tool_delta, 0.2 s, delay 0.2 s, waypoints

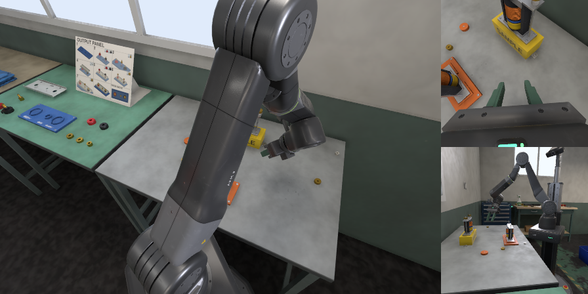R 182 585 528, -25 84 48, 89 1 45, 42. Base. Head -27 47. Camera 1508, 0 73 69, 100 0 0

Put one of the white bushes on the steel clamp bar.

R474603505480500529497 B500500500 E501500
